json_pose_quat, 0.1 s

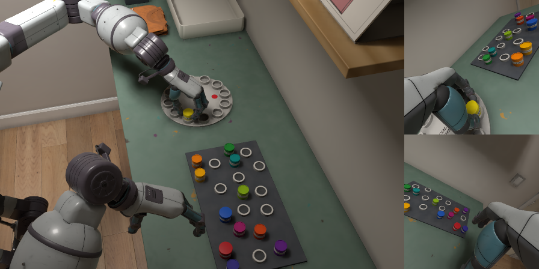R 681 -306 227, 0 0 -100, 100 0 0, 119, tips 21 -14 152, 30 130 154, 6 130 155. L 747 233 50, 0 0 -100, -97 26 0, 28, tips 22 -34 153, 34 -82 154, 9 -82 154. Base. Camera 732 -805 1088, 4 67 -74, 100 -6 0
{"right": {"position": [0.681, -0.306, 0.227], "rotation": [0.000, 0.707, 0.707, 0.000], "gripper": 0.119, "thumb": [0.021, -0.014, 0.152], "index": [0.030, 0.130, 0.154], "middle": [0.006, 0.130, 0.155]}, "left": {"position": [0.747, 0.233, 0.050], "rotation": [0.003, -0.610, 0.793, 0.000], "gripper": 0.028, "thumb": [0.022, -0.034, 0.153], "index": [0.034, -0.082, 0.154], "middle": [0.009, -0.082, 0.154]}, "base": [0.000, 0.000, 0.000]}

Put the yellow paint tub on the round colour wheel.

{"right": {"position": [0.680, -0.306, 0.227]}, "left": {"position": [0.747, 0.233, 0.046], "gripper": 0.024}}
